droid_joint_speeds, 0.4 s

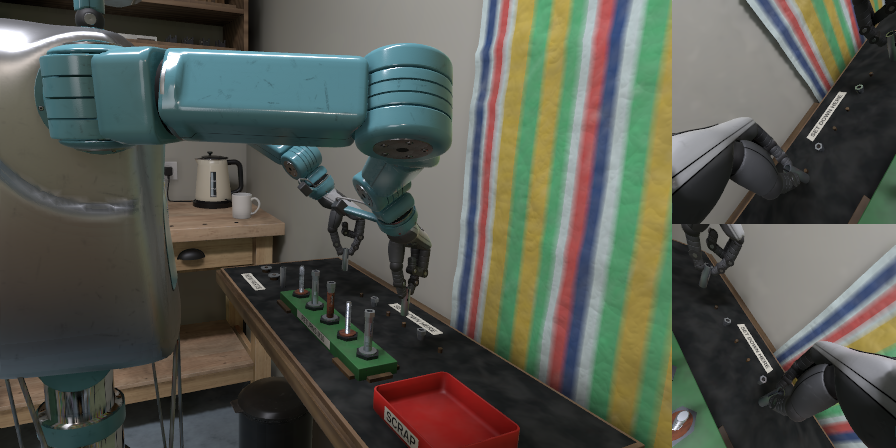R joints 98 34 -114 104 50 -49 71, 521 -111 129, -1 0 -100, 94 33 -1, 1, tips 15 36 124, 17 59 125, 6 44 64. L joints 96 40 -113 102 51 -47 66, 537 158 129, -1 0 -100, -96 27 1, 2, tips 15 -34 124, 16 -58 125, 6 -44 64. Torso joints 380. Base. Camera 37 -815 422, 43 88 -21, 90 -43 4

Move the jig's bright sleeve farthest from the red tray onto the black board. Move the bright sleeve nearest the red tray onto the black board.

[-0.23, -0.16, -0.04, -0.70, 0.08, 0.33, -0.18, 1.00, 0.000, 0.000, 0.000, 0.000, 0.000, 0.000, 0.000, 0.000, 0.000, -0.24, -0.28, -0.03, -0.62, 0.03, 0.29, -0.13, 1.00, 0.000, 0.000, 0.000, 0.000, 0.000, 0.000, 0.000, -0.001, -0.003, -0.003, 0.000, 0.000, 0.000]
